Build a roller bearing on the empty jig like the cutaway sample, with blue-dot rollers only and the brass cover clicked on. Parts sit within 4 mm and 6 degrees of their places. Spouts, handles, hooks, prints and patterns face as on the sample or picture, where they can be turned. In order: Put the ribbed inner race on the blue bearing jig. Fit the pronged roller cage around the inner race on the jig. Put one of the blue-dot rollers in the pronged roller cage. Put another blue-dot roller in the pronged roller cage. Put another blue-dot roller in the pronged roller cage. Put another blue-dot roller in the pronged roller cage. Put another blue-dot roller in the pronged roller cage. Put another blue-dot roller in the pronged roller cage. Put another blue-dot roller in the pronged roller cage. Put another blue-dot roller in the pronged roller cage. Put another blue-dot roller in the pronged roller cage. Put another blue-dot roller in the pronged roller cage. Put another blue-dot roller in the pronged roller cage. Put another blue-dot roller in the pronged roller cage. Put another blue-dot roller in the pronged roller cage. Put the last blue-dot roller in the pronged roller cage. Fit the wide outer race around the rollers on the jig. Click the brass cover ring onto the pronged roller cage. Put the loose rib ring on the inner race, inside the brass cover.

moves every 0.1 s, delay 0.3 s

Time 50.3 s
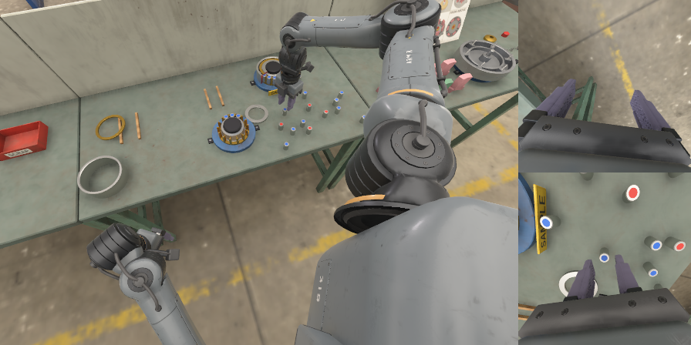C564 R526673408500600500571500430036e576572364 L430668263500600500472500404094e482643195 E427564

R500507500
R500502500
hold
R500500500500500500476
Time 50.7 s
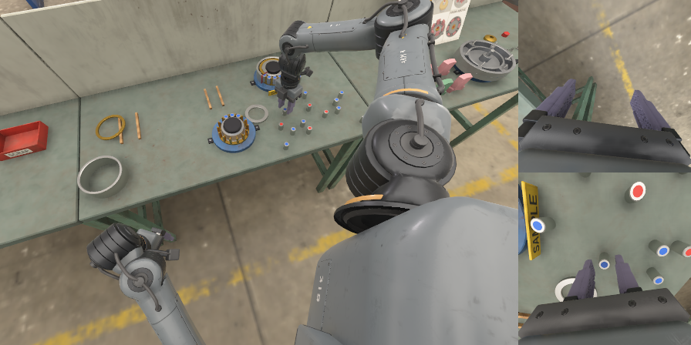C565 R526679409500600500571500430036e573573365 L430668263500600500472500404094e482643195 E427564

hold
hold
hold
hold
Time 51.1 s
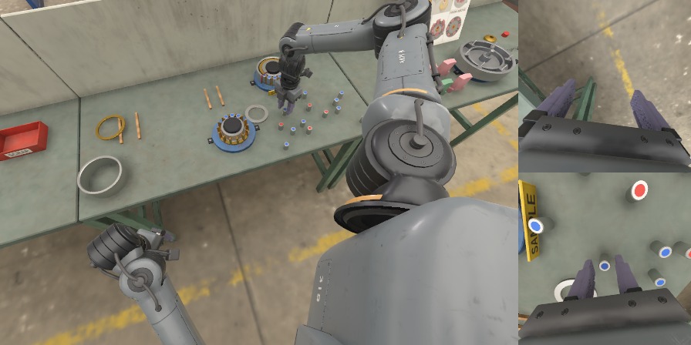C564 R526680409500600500571500430036e573573365 L430668263500600500472500404094e482643195 E427564

hold
hold
R500500500500500500490
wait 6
R500493500
R500484500
R500470500
R497458499
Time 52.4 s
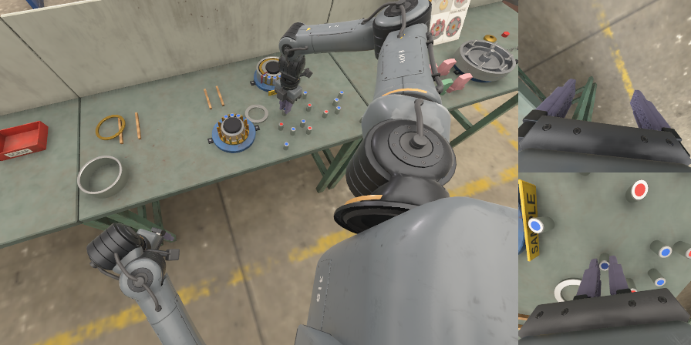C564 R526680409500600500571500430018e573573365 L430668263500600500472500404094e482643195 E427564

R485458495
R471465489
R458479484
R451493481
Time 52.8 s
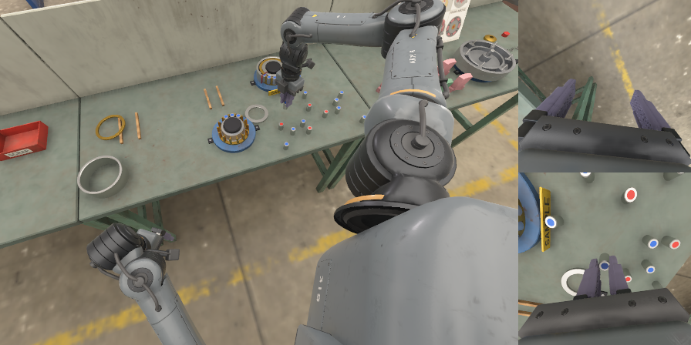C565 R526668408499600500571500430018e577571364 L430668263500600500472500404094e482643195 E427564

R448500480
R449501480
R452502482
R457503484
